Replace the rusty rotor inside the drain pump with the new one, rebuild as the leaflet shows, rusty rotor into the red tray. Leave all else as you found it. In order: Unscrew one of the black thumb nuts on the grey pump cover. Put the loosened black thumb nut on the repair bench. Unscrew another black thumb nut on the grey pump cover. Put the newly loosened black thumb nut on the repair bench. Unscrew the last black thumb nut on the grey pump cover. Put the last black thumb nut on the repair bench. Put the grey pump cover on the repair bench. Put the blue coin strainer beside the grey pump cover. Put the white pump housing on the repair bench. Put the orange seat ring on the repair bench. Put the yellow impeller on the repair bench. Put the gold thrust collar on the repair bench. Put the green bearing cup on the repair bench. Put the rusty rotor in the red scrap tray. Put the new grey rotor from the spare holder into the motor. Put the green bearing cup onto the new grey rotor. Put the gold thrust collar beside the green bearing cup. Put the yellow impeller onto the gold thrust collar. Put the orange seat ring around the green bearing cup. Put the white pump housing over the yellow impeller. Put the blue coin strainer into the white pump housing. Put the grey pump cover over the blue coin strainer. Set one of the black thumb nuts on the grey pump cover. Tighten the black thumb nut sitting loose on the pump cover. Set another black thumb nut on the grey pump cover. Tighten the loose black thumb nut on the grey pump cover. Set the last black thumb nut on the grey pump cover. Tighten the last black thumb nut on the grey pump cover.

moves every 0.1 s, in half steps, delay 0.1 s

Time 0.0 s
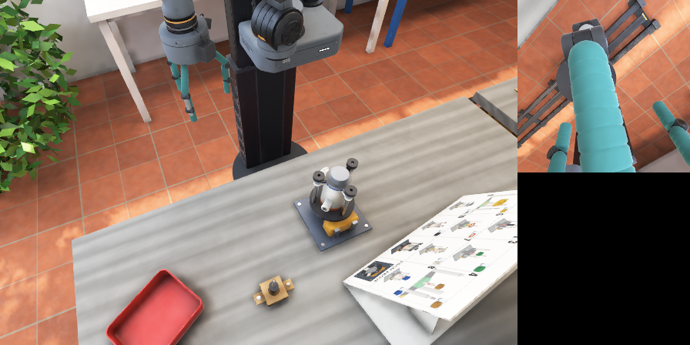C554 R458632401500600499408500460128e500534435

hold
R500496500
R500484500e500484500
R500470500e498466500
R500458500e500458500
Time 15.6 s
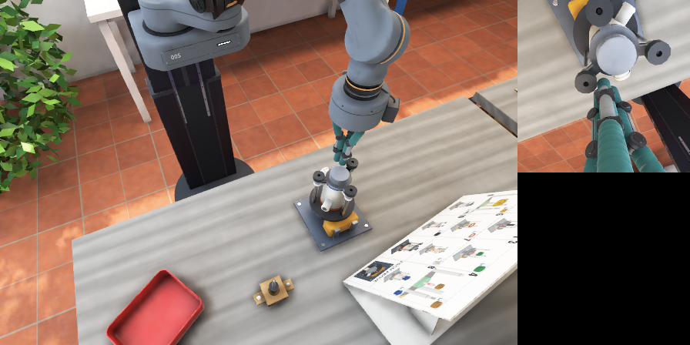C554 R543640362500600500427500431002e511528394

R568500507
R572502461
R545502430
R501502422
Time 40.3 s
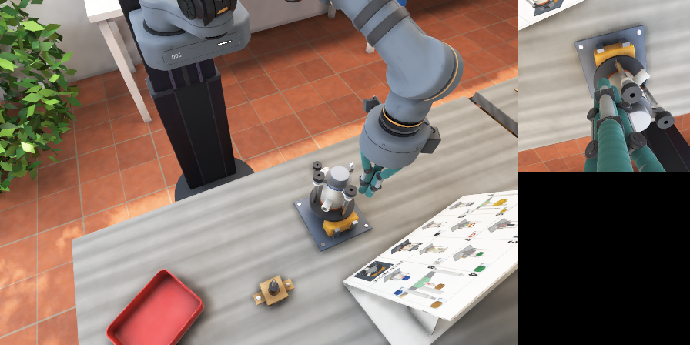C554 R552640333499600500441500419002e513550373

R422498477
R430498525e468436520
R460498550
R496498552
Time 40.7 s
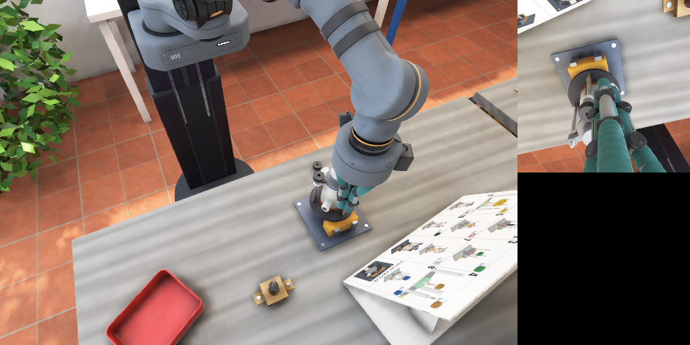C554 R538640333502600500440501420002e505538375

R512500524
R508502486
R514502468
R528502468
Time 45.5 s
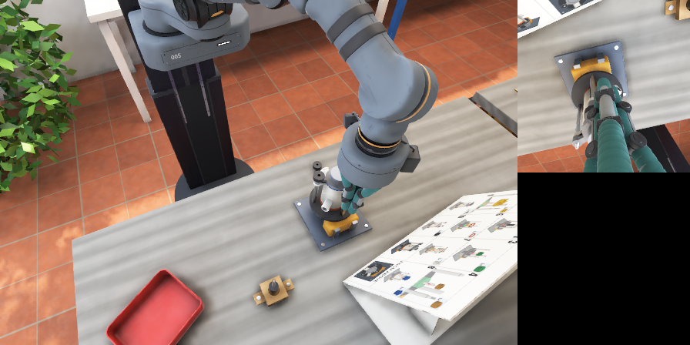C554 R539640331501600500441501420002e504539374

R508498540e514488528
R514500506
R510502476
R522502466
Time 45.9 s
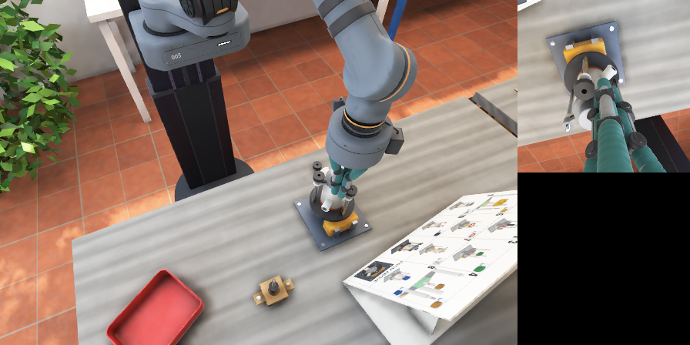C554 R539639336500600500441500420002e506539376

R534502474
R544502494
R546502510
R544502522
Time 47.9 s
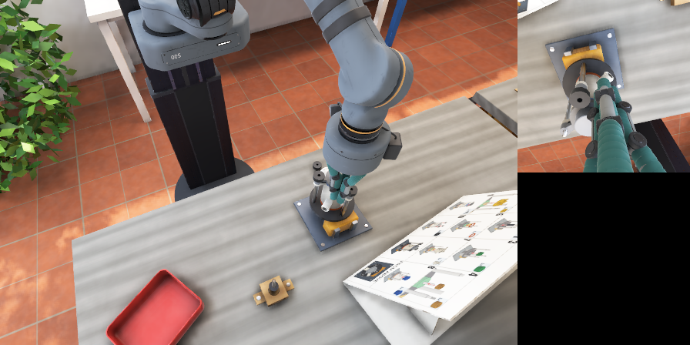C554 R538639337501600499441500420002e505537378

R510502478
R520502466
R536502472
R544502492
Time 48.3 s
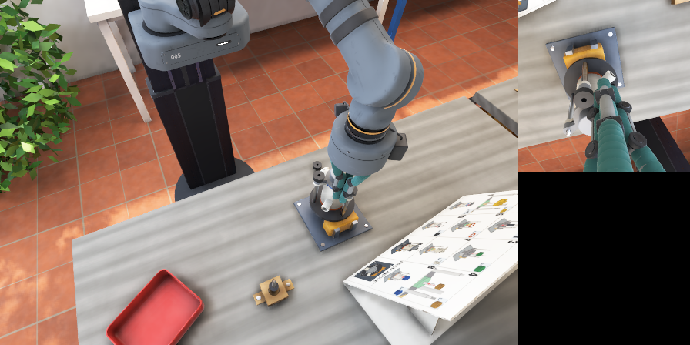C554 R541639332499600500441500420002e507542374

R546502510
R544502522
R538500528
R526500534
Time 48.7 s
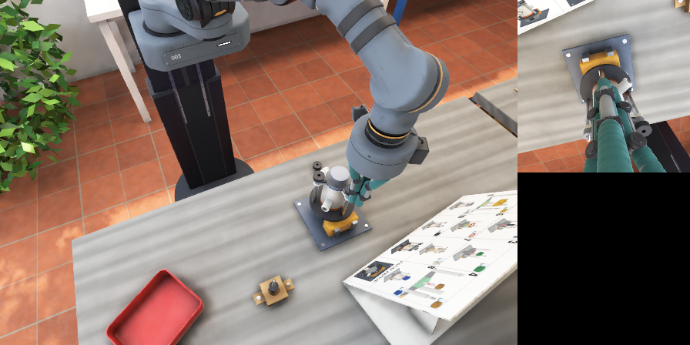C554 R549639333500600499441499419002e511546375

R512502544
R490500544
R474500534
R482500518
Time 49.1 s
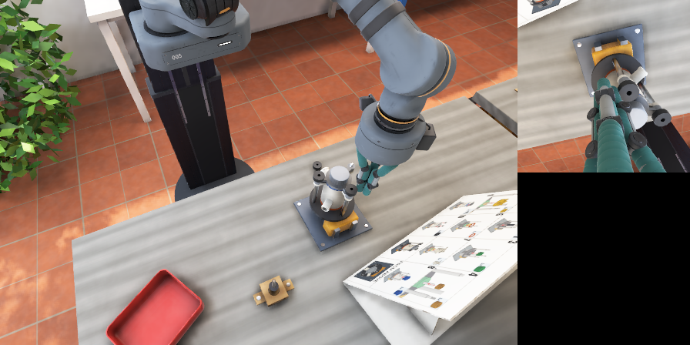C554 R551639342500600499441500419002e512540380

R496498508
R504488504
R502480502500502502500
R496476496500514500500
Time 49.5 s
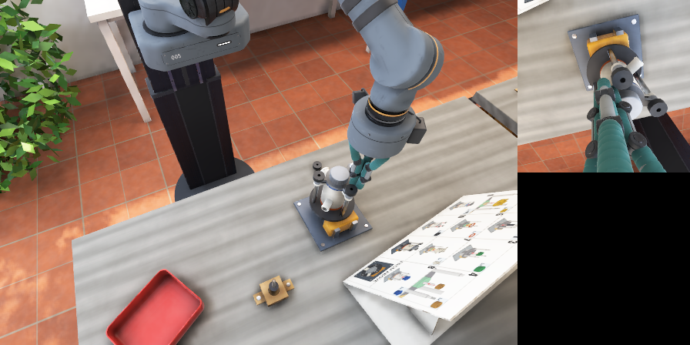C554 R549637343500600500440500420002e511538381

R490480488500528500518
R482490476500532500500
R476500472500532500500
R482504482500534500500
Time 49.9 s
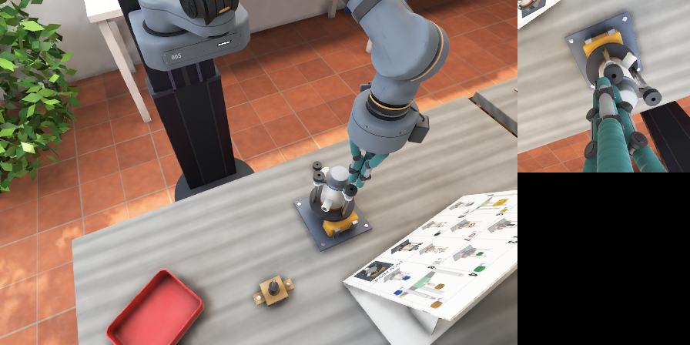C554 R546634340500600500426500433011e509538380

R494504494500532500517
R502502502500518500500
hold
hold
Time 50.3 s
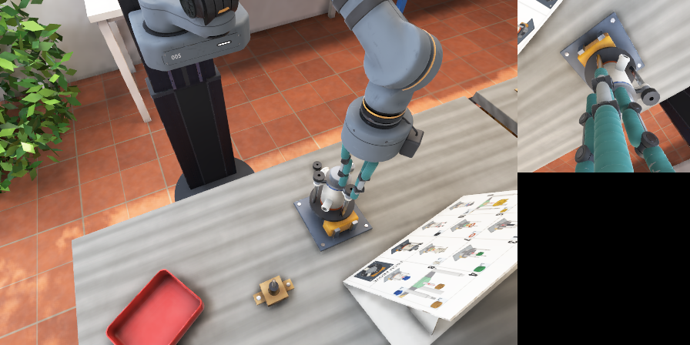C554 R545635339500600500415500448032e509538379

hold
R500510498
R500518500
R500518500
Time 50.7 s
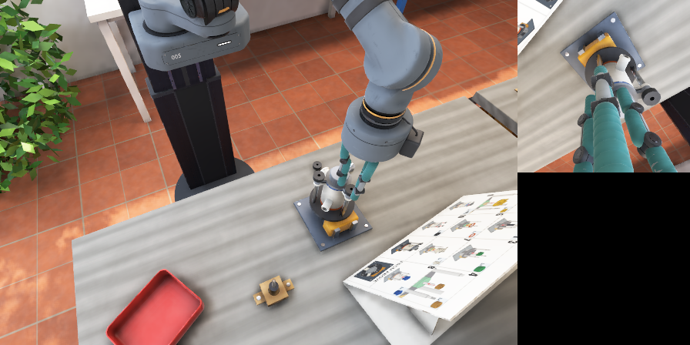C554 R545636338500600500415500447032e509539379

R500512500
R500506500
hold
hold
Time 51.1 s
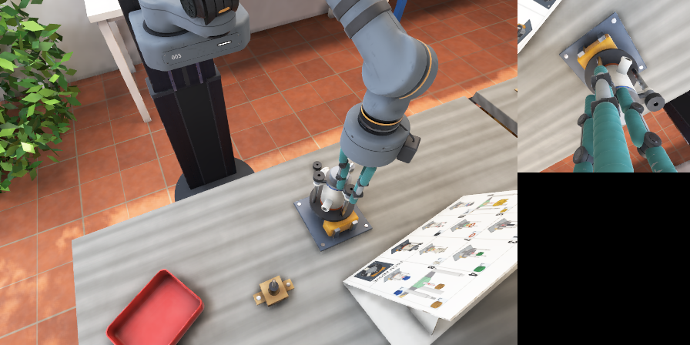C554 R545639338500600500415500447032e509540378

R500500500500500500482
hold
hold
hold
hold
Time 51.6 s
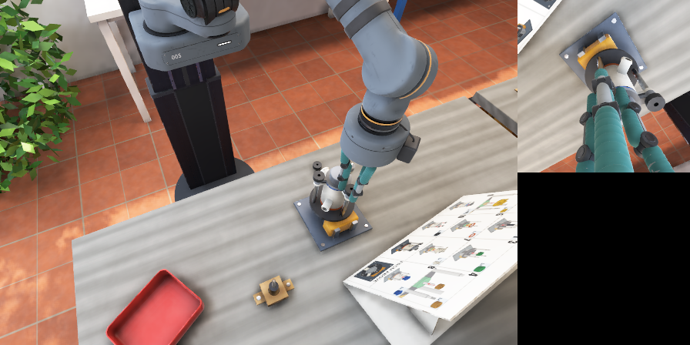C554 R545639338500600500415500447025e509540378

hold
hold
hold
R500500500500478500500
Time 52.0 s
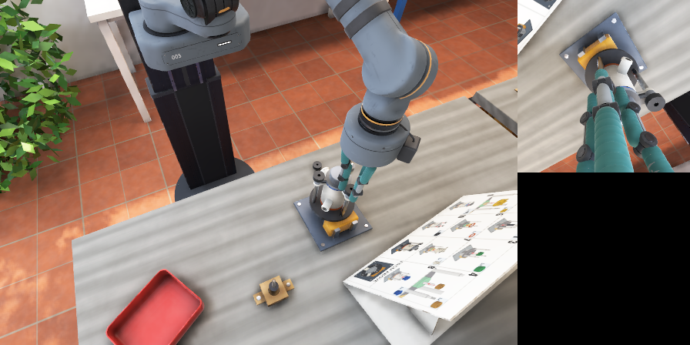C554 R545639338500600500415500447024e509540378

R500500500500436500500
R500500500500410500500
R500500500502402500500e500500498
R500498500502424500500
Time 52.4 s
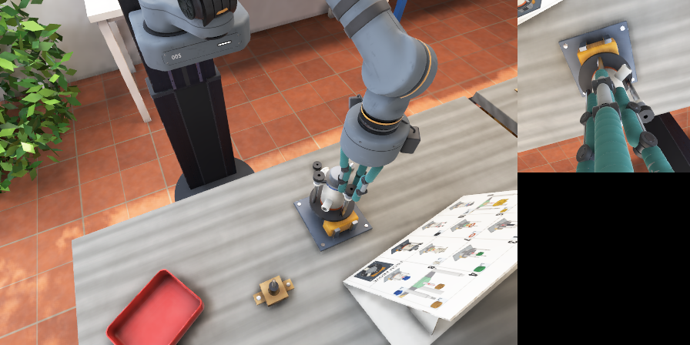C554 R545639338500600500460500408024e509539378

R500496500500464500500
R500496500
hold
hold
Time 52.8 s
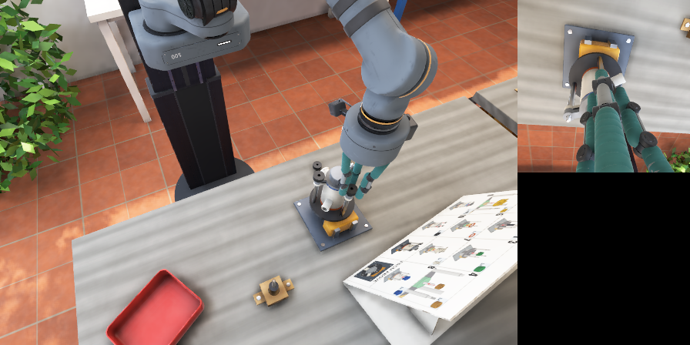C554 R545638338500600500475500403024e509539378

hold
R496472506
R490446516
R470450544
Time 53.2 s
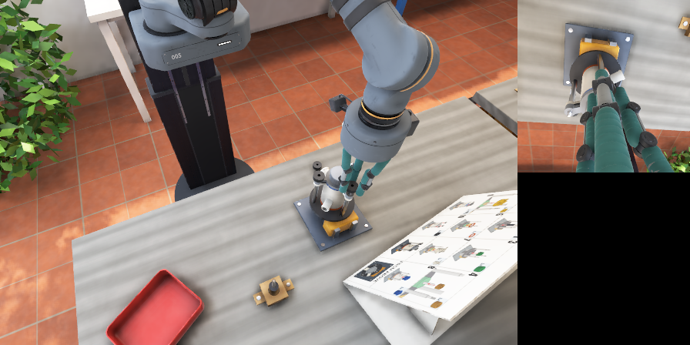C554 R544632340501600500475500403024e507535380

R451472572
R441488585
R439496589
R441504589
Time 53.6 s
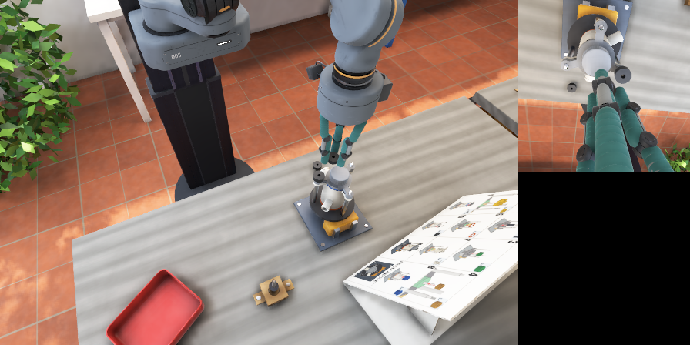C554 R530628359501600499475499403024e499520393

R443514586
R449538576
R459564564502498502500
R470584542
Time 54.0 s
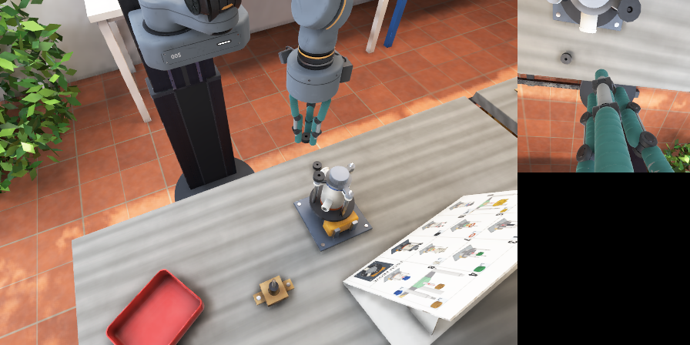C554 R521636374501600499475499403024e496516400

R482596526
R492602514
R498602506
R500602502
